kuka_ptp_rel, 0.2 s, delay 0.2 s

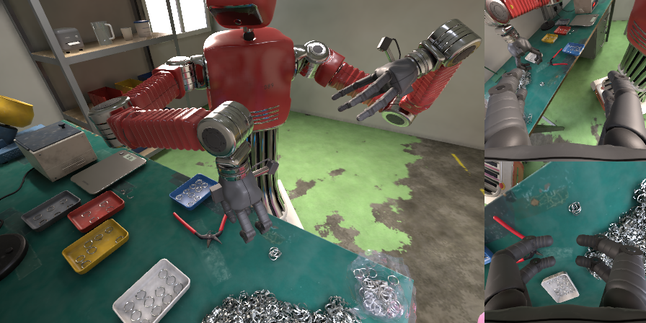R joints 103 28 -78 82 -92 96 -146, 638 -126 790, 3 8 -100, 94 33 5, 31, tips 18 -24 131, 18 23 130, -18 23 130, -18 -23 130. L joints 67 45 -15 110 -61 94 -142, 479 165 963, -8 -86 -50, -93 25 -29, 126, tips 18 74 147, 18 -74 147, -18 -74 147, -18 74 147. Torso joints 212. Camera 979 -168 1207, -81 10 -58, 17 98 -6

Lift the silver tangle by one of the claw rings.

R: PTP_REL {A1 -2.26, A2 -2.55, A3 -1.87, A4 -3.19, A5 -2.08, A6 -2.33, A7 -2.82}
R: GRIP(30.9)
